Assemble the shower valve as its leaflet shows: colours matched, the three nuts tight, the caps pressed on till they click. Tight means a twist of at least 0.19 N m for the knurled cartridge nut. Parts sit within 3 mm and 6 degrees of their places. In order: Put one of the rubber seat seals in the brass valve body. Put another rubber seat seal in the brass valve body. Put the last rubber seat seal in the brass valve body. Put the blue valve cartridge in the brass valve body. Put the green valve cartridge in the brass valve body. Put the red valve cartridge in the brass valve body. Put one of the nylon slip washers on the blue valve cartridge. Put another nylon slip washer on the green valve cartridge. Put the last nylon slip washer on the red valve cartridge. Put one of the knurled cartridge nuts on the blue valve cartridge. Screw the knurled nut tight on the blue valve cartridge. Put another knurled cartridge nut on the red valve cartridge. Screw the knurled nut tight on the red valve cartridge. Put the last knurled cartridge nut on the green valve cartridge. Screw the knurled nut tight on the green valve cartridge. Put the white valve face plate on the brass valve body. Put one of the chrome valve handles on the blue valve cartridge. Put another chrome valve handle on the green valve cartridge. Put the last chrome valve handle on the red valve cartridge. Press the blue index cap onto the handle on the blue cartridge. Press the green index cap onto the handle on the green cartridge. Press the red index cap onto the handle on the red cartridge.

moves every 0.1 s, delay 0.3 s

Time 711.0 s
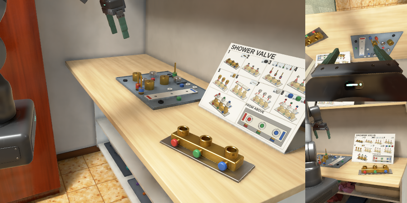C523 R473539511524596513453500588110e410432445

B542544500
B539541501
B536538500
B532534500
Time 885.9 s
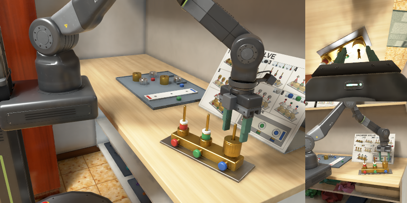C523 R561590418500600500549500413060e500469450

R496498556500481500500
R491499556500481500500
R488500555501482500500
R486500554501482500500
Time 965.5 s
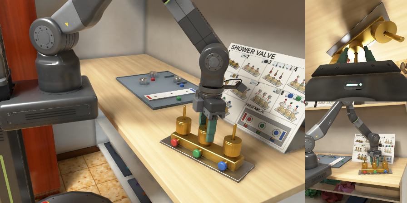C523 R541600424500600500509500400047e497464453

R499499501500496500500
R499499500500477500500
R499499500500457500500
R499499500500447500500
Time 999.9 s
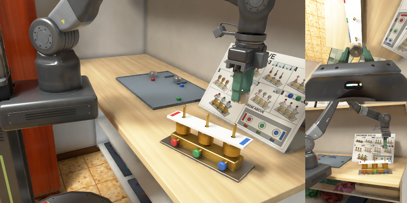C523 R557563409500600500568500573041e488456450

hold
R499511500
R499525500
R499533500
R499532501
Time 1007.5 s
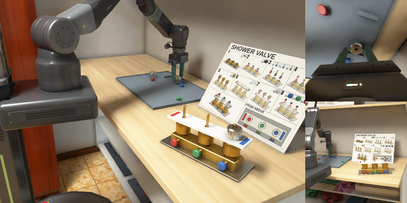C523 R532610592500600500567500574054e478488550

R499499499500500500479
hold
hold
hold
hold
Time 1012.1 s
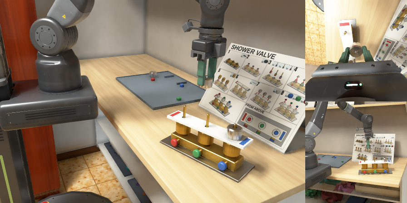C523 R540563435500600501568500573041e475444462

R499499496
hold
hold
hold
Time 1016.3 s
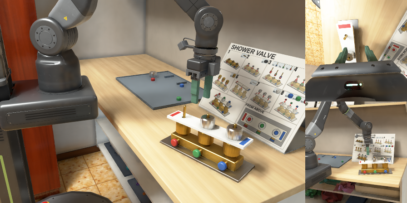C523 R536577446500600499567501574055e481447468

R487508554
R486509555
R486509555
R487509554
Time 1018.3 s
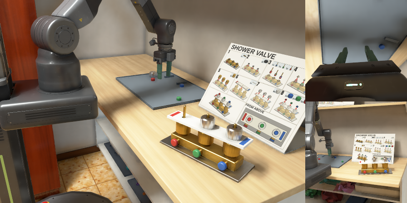C523 R512597564500600499567501575055e468462536

R486504553
R485503553
R484503553
R484502551
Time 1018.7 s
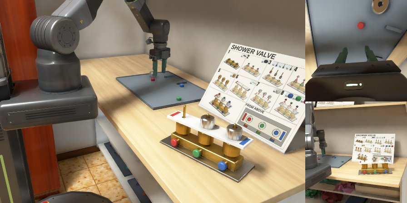C523 R506600588500600499567501574055e463470547

R486501542501501500500
R489500530
R494499515
R498499504
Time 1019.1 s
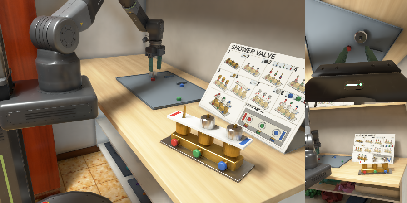C523 R500601610500600499567501574055e458479557

hold
hold
hold
hold
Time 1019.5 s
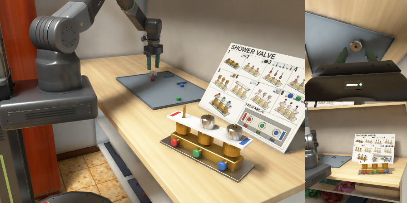C523 R499601614500600500568500574055e457481559

R500498497
hold
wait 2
R499510499
R499520498
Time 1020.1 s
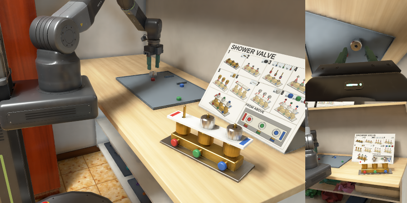C523 R499601614500600500568500574055e457481559

R499523498
R500518499
R500510499
hold
hold
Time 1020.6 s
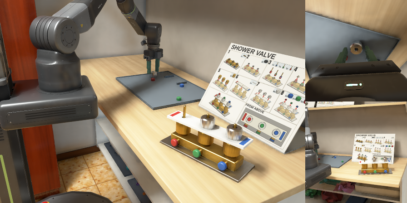C523 R499609614500600499568500574055e458486561

R499499499500500500478
hold
hold
hold
hold
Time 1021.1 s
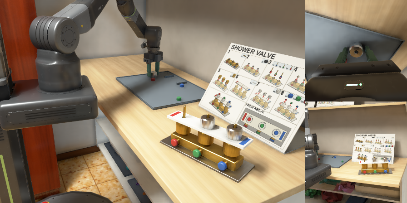C523 R499611614500600499568501574055e458487562

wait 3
R501487494
R503477486
R506474470
R508477457
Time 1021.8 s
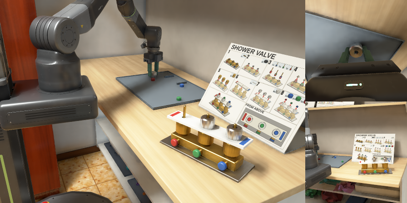C523 R499611613500600499568501574041e458486561

R509480450500500500500
R509483449
R509485449
R509486448
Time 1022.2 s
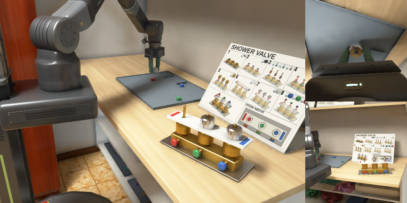C523 R502600600500600500567500574041e459472551

R509487448
R509488448
R509488448
R509488448
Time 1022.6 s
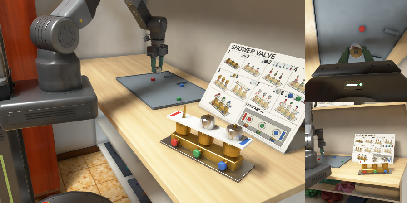C523 R506594575500600500567500574041e462461539

R508488448
R508488448
R509488448
R509489447
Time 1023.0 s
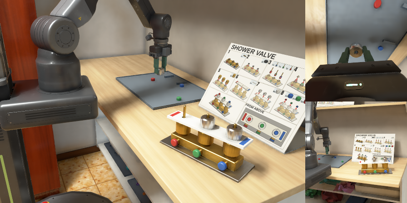C523 R509589552500600500567500574041e465453526

R508489447
R508488448
R508488448
R508488448
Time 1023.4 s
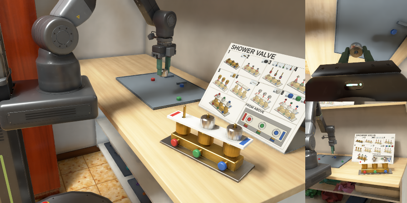C523 R512585533500600500567500574041e467447513

R508488448
R508488448
R509488449
R508488449
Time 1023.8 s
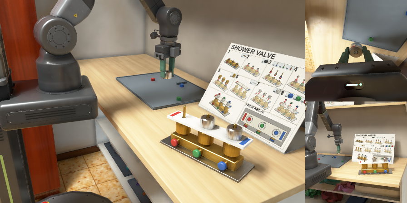C523 R515580507500600500567500574041e467442500

R508487448
R508487448
R509487449
R509487449
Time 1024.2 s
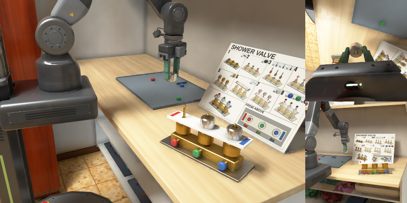C523 R518575488500600500567500574041e466439487

R509486449
R509485449
R509485449499501500500
R508485451
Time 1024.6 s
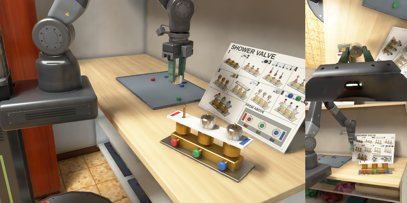C523 R521570466500600500567500574041e465438476

R507488460
R505491471
R503495485
hold
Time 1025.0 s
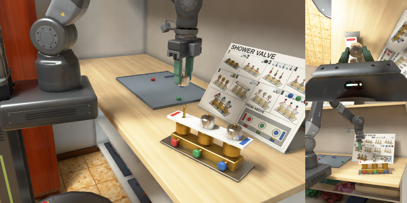C523 R524564444500600500568500573041e465438467

hold
R499499501
hold
hold
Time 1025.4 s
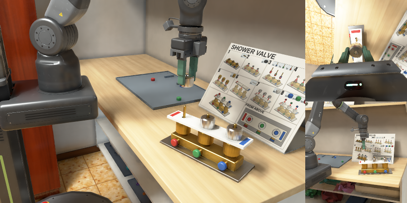C523 R525563438500600500568500573041e466438465

R499499501
R499499502
hold
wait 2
R499512501
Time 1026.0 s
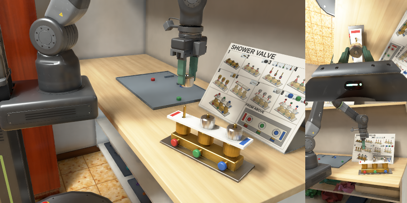C523 R525563439500600500568500573041e465438466

R499526501
R499534501
R499534501
R499526500
R499517500
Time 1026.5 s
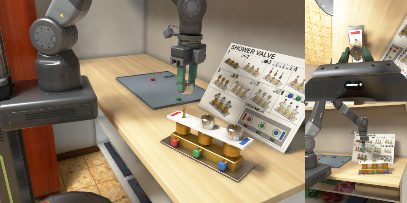C523 R525572439500600500568501573041e472442464

R498517500
R498521501
R499520501
R499516501
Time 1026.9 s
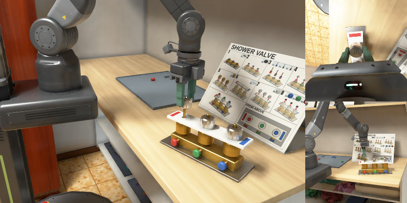C523 R525584439500600500568500573041e480447463

R499509500
hold
hold
R499500500500500499514
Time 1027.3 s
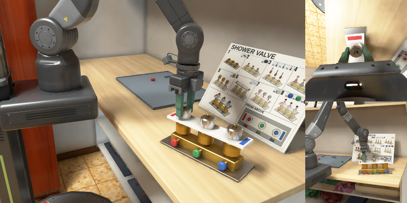C523 R525589439500600500568500573041e485451462

R499499500500500499513
hold
hold
hold
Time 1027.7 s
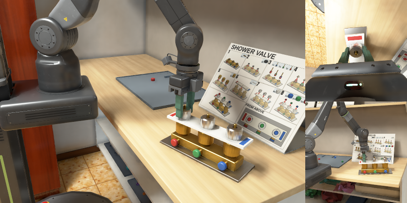C523 R525589439500600500568500573052e484451462

hold
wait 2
R499487501
R498477503
R492478513500501500500
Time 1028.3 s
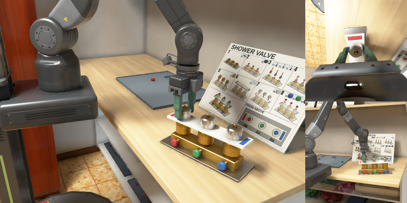C523 R525589439500600500568500573054e484450462

R486486526500501500480
R487495540
R491503549500501500500
R496508552
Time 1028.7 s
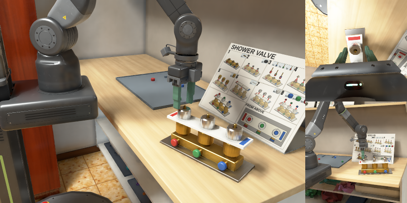C523 R523581444501600500569500573054e477445467

R499510552
R502511552
R504511552501501500500
R505511552
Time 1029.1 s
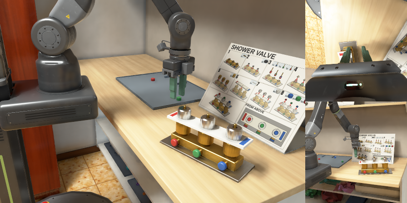C523 R522584466500600499569500572034e477445479

R507511551501500500500
R507511551
R508510551
R507509551
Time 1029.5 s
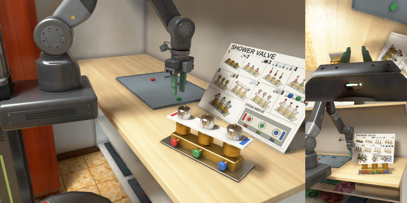C523 R525589488500600499570500571034e480449492

R507509551
R507509551501499500500
R507508551
R507507551
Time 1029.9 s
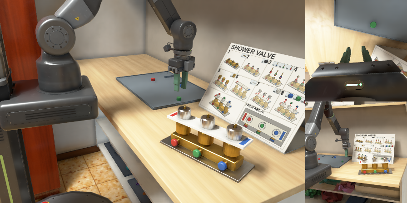C523 R529594513500600499570500572034e482455506

R507507551
R507506551500499500500
R506505551
R505504551
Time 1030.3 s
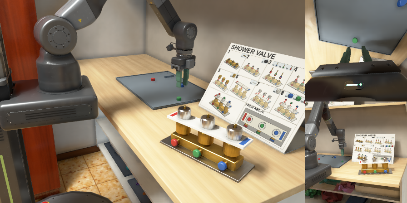C523 R533597533500600500569500572034e483461518

R504503551501499500500
R503503551
R501502550501499499500
R500502541
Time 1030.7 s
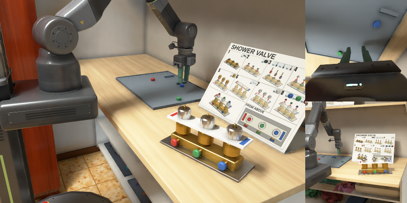C523 R536599558500600499568501573034e482469530

R499502529501499500500
R499502514
hold
hold
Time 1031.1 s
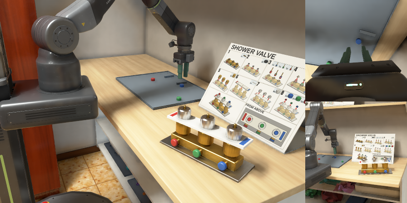C523 R537601574500600500567500574034e481476539

hold
R500499499
hold
R500506498
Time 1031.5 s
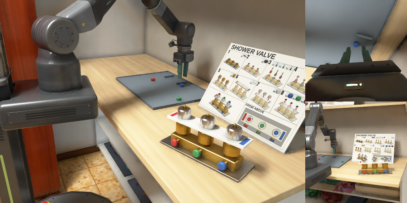C523 R537601575500600500567500574034e481477539

R500518498
R500525498
R500525499
R499518498
R499508499
hold
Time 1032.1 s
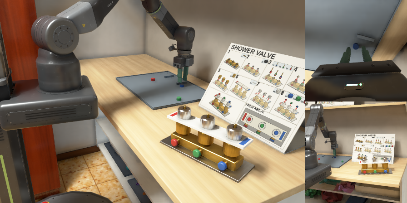C523 R537609574500600500567500574034e484483542

hold
R500499499500500500476
hold
hold
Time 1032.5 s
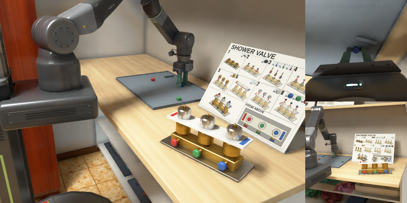C523 R537613575500600500567500574034e484484542

hold
hold
hold
hold
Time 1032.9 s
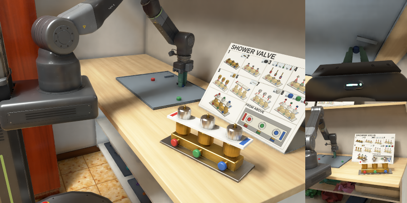C523 R537613575500600500567500574021e484485542

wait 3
R500498498
hold
R499499498
hold
hold
R501490490
R502482478
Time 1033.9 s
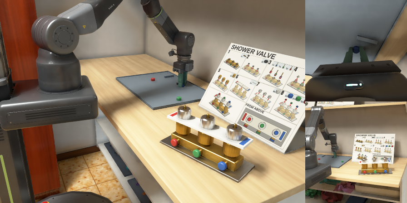C523 R537613574500600500567500574021e484484542

R504481463
R506485451
R507487445
R507488444
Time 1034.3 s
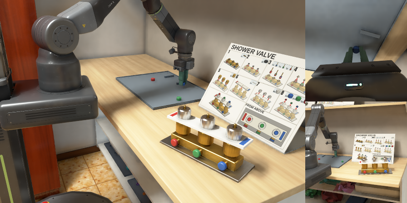C523 R538607566500600500567500574021e484478537

R507488444
R507488445
R507488445
R507488445499501500500
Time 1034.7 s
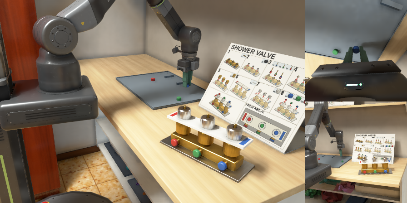C523 R541601539500600501567499574021e488469523

R507488445
R507488445
R507488445
R508487445
